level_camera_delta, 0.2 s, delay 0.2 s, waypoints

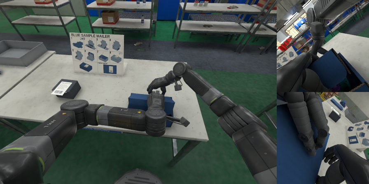R 107 539 462, 0 100 0, -98 0 18, 46, tips 16 16 124, 22 77 125, 4 77 125, -12 78 122, -28 80 110. L 99 490 347, 7 93 37, -16 38 -91, 93, tips 16 7 125, 21 -101 126, 4 -101 126, -13 -101 122, -28 -100 105. Base. Head 7 46. Camera 1404, 0 74 67, 100 0 0

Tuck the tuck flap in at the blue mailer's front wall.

R500501499500499499499t499500500i500499500m500500500r500500500l500500500 L500503502486500503484t499492501i500502501m500503500r500500500l500502501 B500500500 E501500
